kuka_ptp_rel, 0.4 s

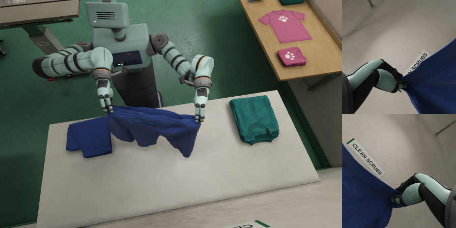R joints 124 45 -69 94 81 -107 108, 552 -19 599, 65 -5 -75, 76 -1 66, 0, tips 14 31 105, 19 42 105, 3 37 104. L joints 80 44 6 81 67 -93 28, 643 302 600, 68 -10 -73, -70 18 -69, 0, tips 15 -31 105, 19 -43 106, 4 -37 104. Torso joints 276. Base. Camera 823 171 1147, -37 6 -93, 16 99 0

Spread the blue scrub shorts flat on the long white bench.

R: PTP_REL {A1 -1.19, A2 -6.24, A3 1.39, A4 -5.22, A5 -6.19, A6 7.46, A7 -3.70}
L: PTP_REL {A1 -1.91, A2 2.82, A3 4.17, A4 -6.54, A5 1.91, A6 7.71, A7 -10.94}
